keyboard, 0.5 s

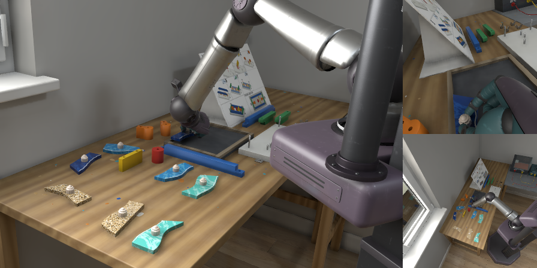R -16 471 1309, -38 68 63, 85 0 52, 5, tips 15 33 124, 15 62 126, 6 45 63, -10 42 56, -22 42 51. Camera 522, 2 35 94, 100 -6 0

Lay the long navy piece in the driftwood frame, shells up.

> a2 f11 s1 x5 thumb 1 -1 1 ring 1 1 -1
